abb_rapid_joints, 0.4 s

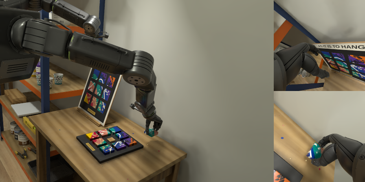R joints 74 58 -119 78 34 -28 85, 551 -416 73, 0 0 -100, 96 -27 0, 45, tips 12 11 105, 20 69 105, 5 69 105, -8 34 48, -18 34 43. L joints 116 3 -120 80 85 -76 105, 593 -2 373, 0 0 -100, -87 -50 0, 65, tips 12 0 105, 20 -78 105, 5 -78 105, -8 -34 55, -18 -33 50. Torso joints 875. Base. Camera -392 -788 607, 85 43 -31, 48 -87 11
T_ROB_R: MoveAbsJ [73.9,57.7,-118.6,78.2,34.0,-27.6,84.6], vmax, fine, tool0;
T_ROB_R: g_MoveTo 45.2;
T_ROB_R: Set_thumb [12.3,11.0,104.6];
T_ROB_R: Set_index [20.3,68.7,105.3];
T_ROB_R: Set_middle [5.5,68.9,105.3];
T_ROB_R: Set_ring [-8.2,34.1,47.7];
T_ROB_R: Set_little [-18.1,34.5,43.1];
T_ROB_L: MoveAbsJ [116.1,2.9,-120.4,79.6,84.6,-75.8,105.5], vmax, fine, tool0;
T_ROB_L: g_MoveTo 65.4;
T_ROB_L: Set_thumb [12.5,-0.3,104.6];
T_ROB_L: Set_index [19.7,-78.2,105.3];
T_ROB_L: Set_middle [5.5,-78.3,105.5];
T_ROB_L: Set_ring [-8.3,-33.8,55.1];
T_ROB_L: Set_little [-18.2,-33.3,49.6];
Set_torso [875.0];
Set_base [0.0,0.0,0.0];

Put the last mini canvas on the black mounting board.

T_ROB_R: MoveAbsJ [89.0,53.6,-146.8,77.5,37.4,6.9,61.8], vmax, fine, tool0;
T_ROB_R: g_MoveTo 30.6;
T_ROB_R: Set_thumb [13.1,26.1,102.6];
T_ROB_R: Set_index [19.7,60.4,104.5];
T_ROB_R: Set_middle [5.1,61.3,104.1];
T_ROB_R: Set_ring [-8.2,34.2,47.5];
T_ROB_R: Set_little [-17.8,34.5,43.1];
T_ROB_L: MoveAbsJ [116.1,2.9,-120.4,79.6,84.5,-75.7,105.5], vmax, fine, tool0;
T_ROB_L: g_MoveTo 65.3;
T_ROB_L: Set_thumb [12.5,-0.2,104.6];
T_ROB_L: Set_index [19.7,-78.4,105.3];
T_ROB_L: Set_middle [5.5,-78.4,105.5];
T_ROB_L: Set_ring [-8.4,-33.8,54.4];
T_ROB_L: Set_little [-18.1,-33.3,49.7];
Set_base [-0.1,0.0,0.0];
